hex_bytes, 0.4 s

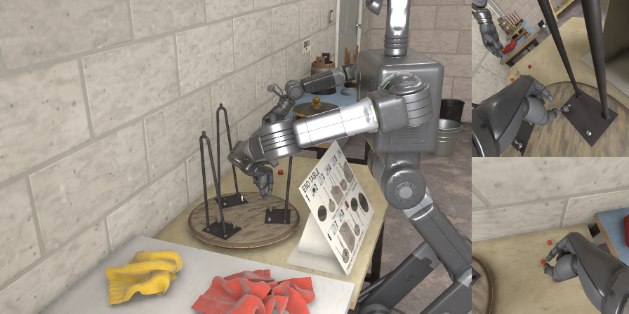R 101 655 1856, -23 82 -53, -56 33 76, 0, tips 15 35 123, 16 55 124, 6 44 74, -10 40 65, -21 39 59. L 78 733 1484, 11 99 2, -47 7 -88, 7, tips 15 -31 124, 16 -63 125, 6 -43 74, -10 -40 66, -22 -40 59. Base. Camera 818, -2 37 93, 100 4 0

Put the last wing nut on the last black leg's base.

619B169DA3AD6D393FEBF7F17C38137F08528108017FF80E8017FC80E7FF80080D7FD804801800800800ED180080080080080080080080080080080080080B7FD80C800800800
